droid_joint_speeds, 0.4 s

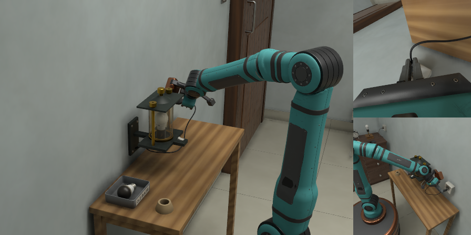R joints 49 -8 124 -50 25 -3, 420 -528 895, 21 -74 -64, 22 67 -71, 6. Camera 335 1326 1662, 6 -91 -41, -100 -7 1

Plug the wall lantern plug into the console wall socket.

[0.00, 0.00, 0.00, 0.00, 0.00, 0.00, 0.96]
